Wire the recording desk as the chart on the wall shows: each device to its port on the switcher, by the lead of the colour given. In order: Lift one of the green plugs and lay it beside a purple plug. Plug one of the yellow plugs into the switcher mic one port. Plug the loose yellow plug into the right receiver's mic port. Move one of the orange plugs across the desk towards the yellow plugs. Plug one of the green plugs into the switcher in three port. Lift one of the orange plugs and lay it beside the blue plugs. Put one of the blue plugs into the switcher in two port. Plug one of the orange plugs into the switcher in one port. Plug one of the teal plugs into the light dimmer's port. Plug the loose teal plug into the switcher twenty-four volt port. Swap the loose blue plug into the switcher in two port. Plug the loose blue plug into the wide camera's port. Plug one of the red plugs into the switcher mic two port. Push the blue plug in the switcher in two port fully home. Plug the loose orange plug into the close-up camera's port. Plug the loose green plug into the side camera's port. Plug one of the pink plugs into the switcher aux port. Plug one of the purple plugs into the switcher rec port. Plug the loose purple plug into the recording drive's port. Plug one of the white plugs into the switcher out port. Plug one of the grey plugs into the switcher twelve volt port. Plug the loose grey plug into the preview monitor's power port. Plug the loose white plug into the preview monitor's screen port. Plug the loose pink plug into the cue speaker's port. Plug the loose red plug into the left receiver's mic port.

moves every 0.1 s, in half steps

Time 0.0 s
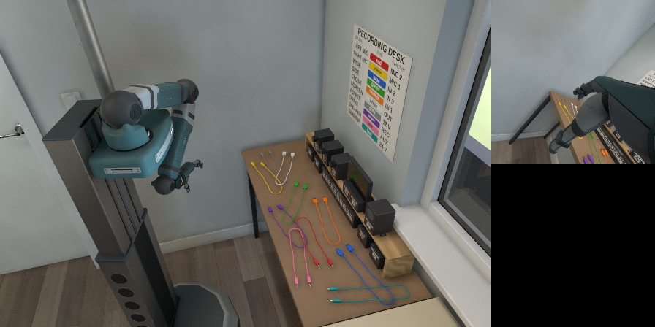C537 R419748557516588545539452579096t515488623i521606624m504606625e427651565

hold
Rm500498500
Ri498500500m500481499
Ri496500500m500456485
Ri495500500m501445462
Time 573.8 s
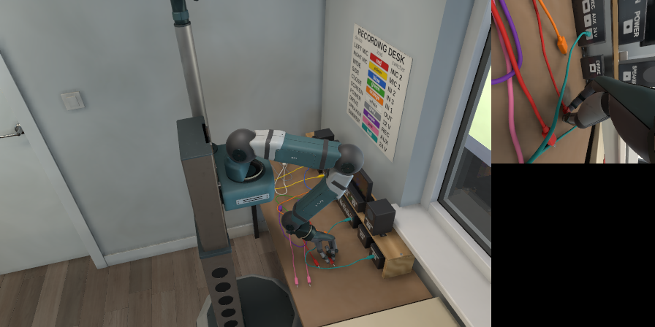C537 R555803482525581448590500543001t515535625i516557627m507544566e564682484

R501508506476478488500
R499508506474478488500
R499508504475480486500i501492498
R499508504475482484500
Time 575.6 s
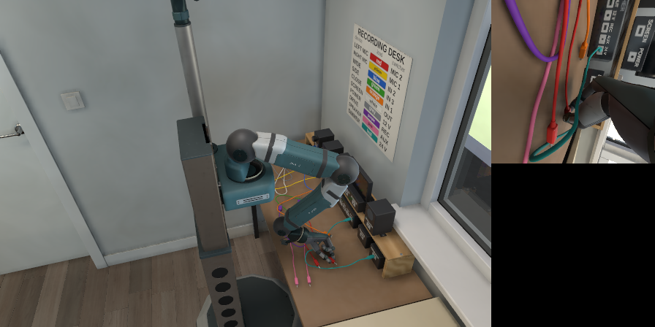C537 R556802483546562437580501559000t515536625i516557626m507544563e562695488

R517434496503500521500t503518493i503482493m500501499
R524430495505500532500t503516494i503484494
R526430494506500538500t502514495i502486495
R526430494507500541500t503517494i503484494
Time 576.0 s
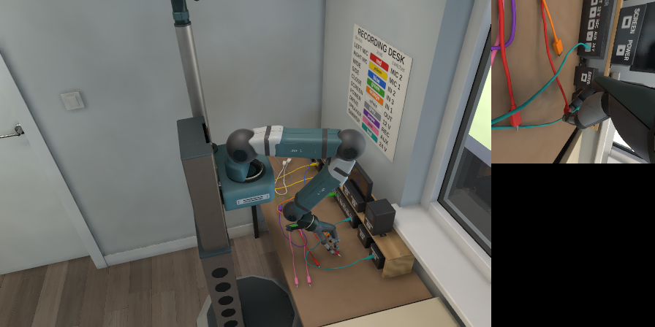C537 R560788482533572439579515560000t515536625i516557626m507545562e564666488

R526430494507502541500t503519493i503482493
R528430492507502541500t503520493i504480492
R528430492507502541500t503521492i504479492
R526428494507502541500
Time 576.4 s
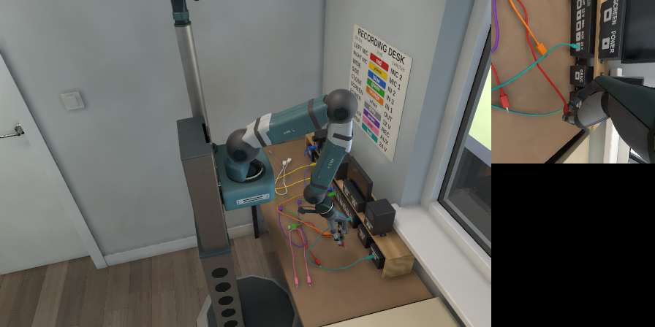C537 R564774481510581443572534561000t515537624i524556627m507545562e554633489

R526424496507500541500i496478490
R526420496507500539500t507517493i491479490
R525416498506500536500t507514495i493483492
R521412499506498534500i500479491
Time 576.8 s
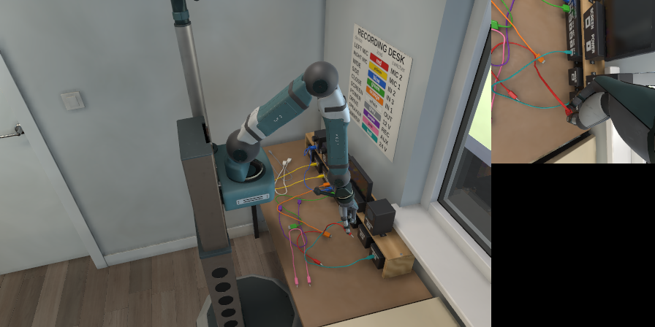C537 R568758481488584447560549563000t507539623i518556626m507545562e539614492

R516410500503496530500
R512408501503496523500
R505408503502494517500
R501406506501492513500t508519493
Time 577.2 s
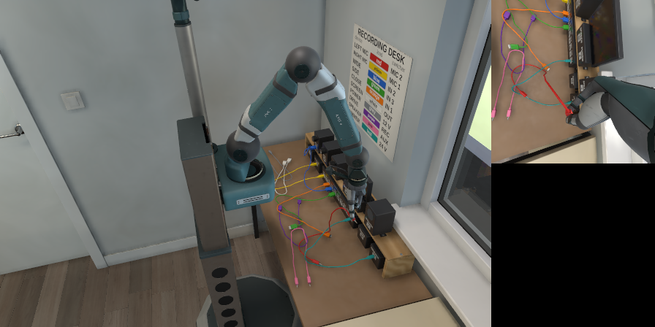C537 R570741481476582448550556566000t508537624i516555626m507545562e527603495

R494406509501492506500
R492406508499492504500t506519493i504479491
R490406508500492502500
R491408510500492502500
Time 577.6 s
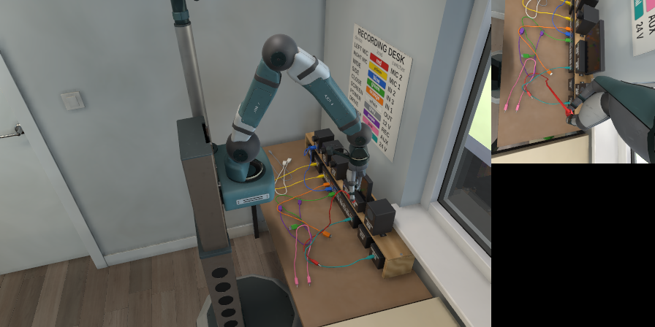C537 R568719483477581446543558569000t507537623i516555626m507545562e511595498

R491408510500492502500
R490408510500490502500t506519494
R490406508500490500500
R492406508500490500500
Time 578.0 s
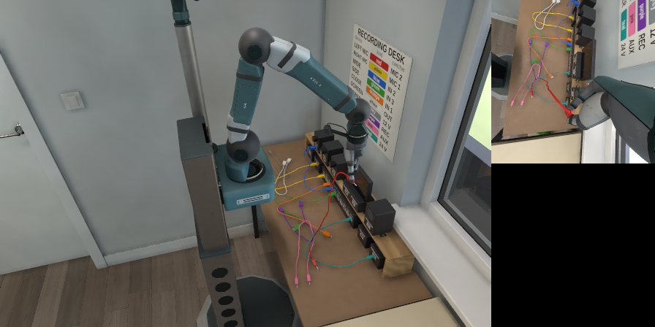C537 R566699485481581445538558572000t505537623i516555626m507545562e495590500

R491408510500490502500
R491408510500492502500t507518494
R490406510500492502500
R490406510500490502500
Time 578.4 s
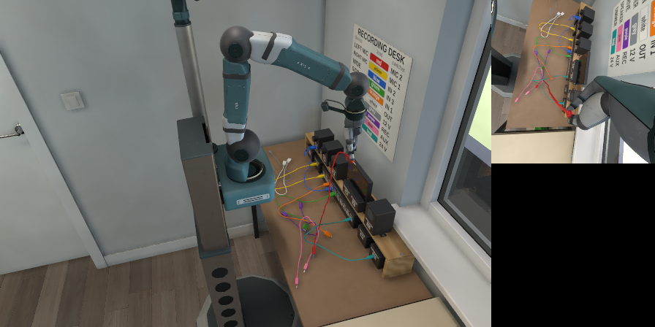C537 R564679488485581443533558574000t504538623i517554626m507545562e483589502

R490406508500490502500
R492408508500490502500t507517495
R491408510500492500500
R490408510500492500500
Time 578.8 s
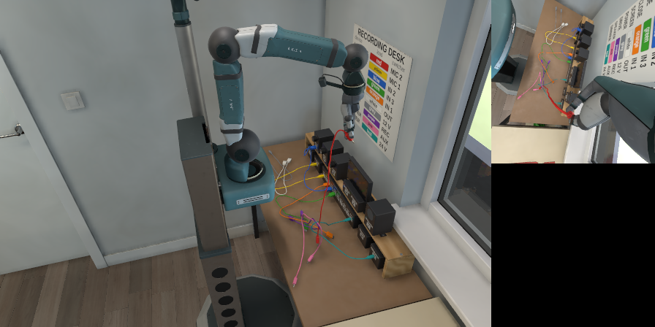C537 R562660490489581442527559576000t501538622i517552625m507545562e476589503

R490408508500490502500
R490416508500490502500
R494434507500494502500t517517496
R495452505500496502500
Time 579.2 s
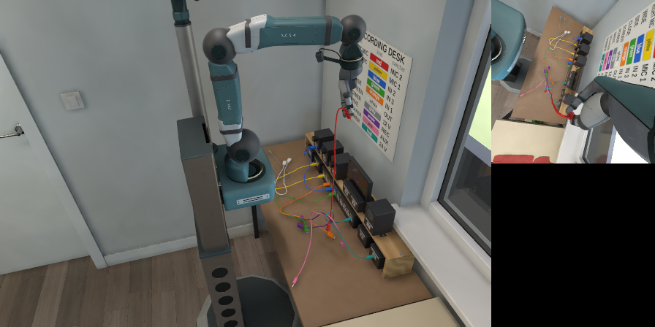C537 R560642492493580441522559578000t500539622i517551625m507545562e473590503

R498474501
hold
R500500498500500500500
Rt515519495
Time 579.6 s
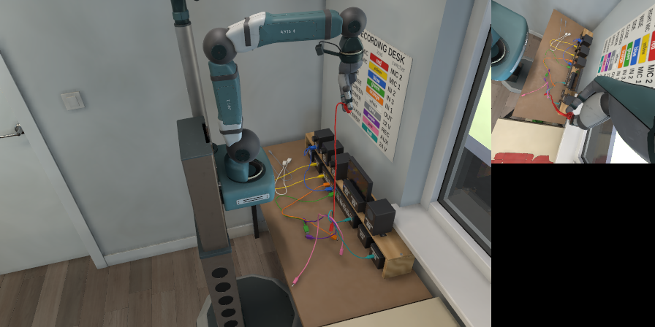C537 R560639492493580441521559578000t502538623i517551625m507545562e473590502

R500500500
hold
hold
hold
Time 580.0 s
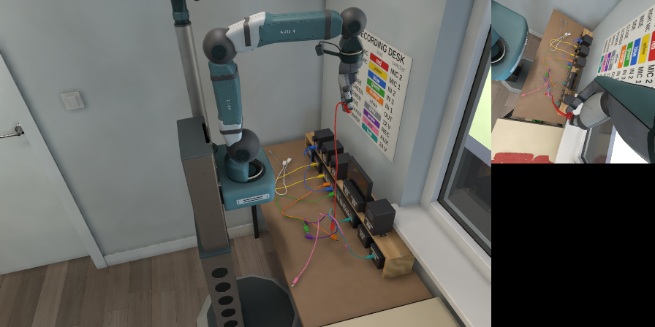C537 R560639492493580441521559578000t502538623i517551625m507545562e473590502

hold
hold
Rt508511498i501491497
Rt501501500i500499500
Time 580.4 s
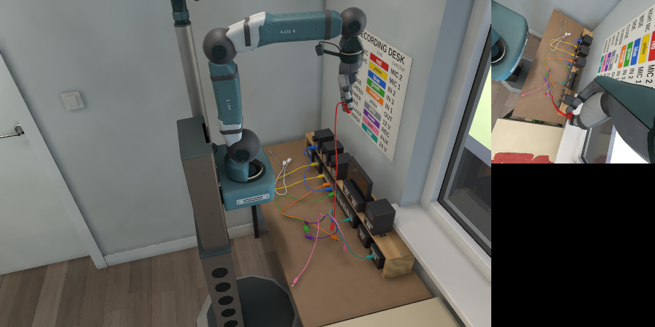C537 R560639492493580441521559578000t502537623i517552625m507545562e473590502

Rt500498500i500501500
Rt500496500i500502499
Rt503492500i499509499m500499502
Rt510490501i499513499m500500504
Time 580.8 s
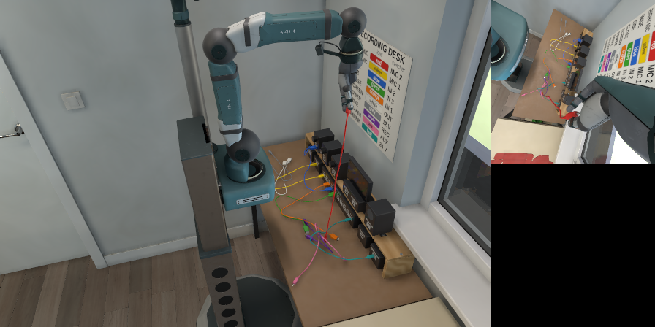C537 R560639492493580441521559578003t502533623i517556625m507545563e473590502

Rt511494501i498511500m500499508
Rt509498501i499505501m500499505
Rt505501501m500500503
Rm500499504
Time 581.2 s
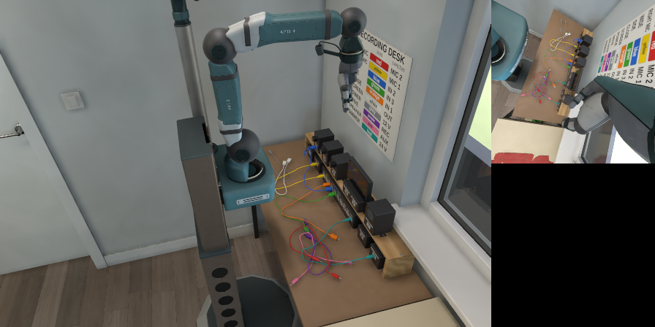C537 R560639492493580441521559578014t513527624i515566626m507544569e473590502

Ri500499500
Rt501501500m499499504
Rm499500502
hold
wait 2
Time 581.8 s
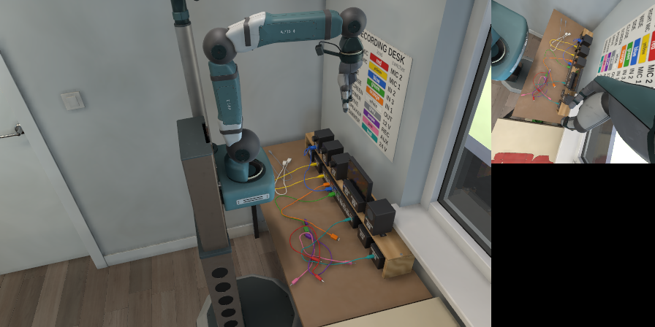C537 R560639492493580441521559578012t515528625i515566626m506543574e473590502

B497500500
B489500500
B475500500
B461500500
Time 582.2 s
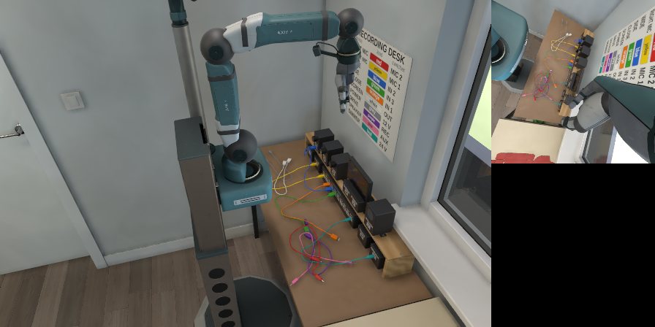C537 R556639491493580441521559578012t515528625i515566626m506543574e468590501

B450500499
B442500499
B438500499
B437500500
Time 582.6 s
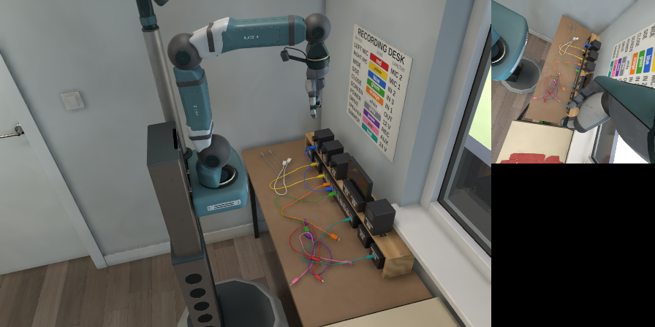C537 R533639486493580441521559578012t515528625i515566626m506543574e445590497

B439500500
B445500500
B454500500
B466500500
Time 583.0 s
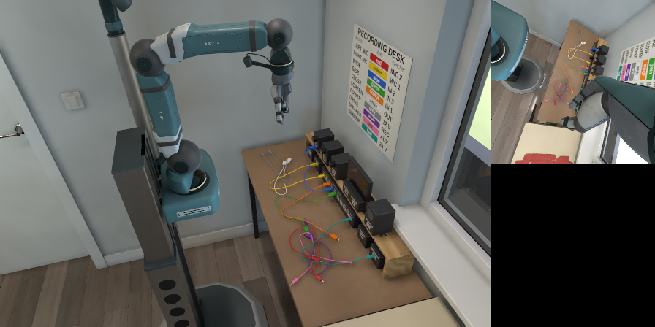C537 R509639481493580441521559578012t515528625i515566626m506543574e422590492

B480500500
hold
hold
hold
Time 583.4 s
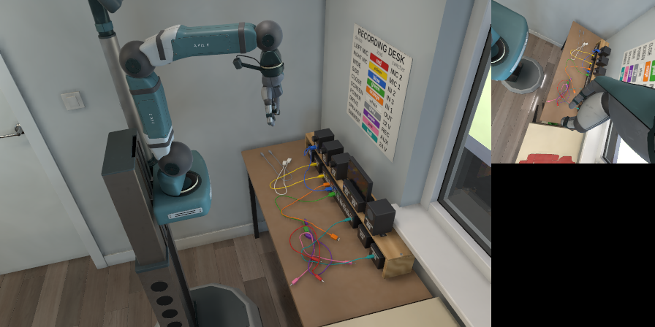C537 R505639480493580441521559578012t515528625i515566626m506543574e417590491

hold
hold
hold
hold
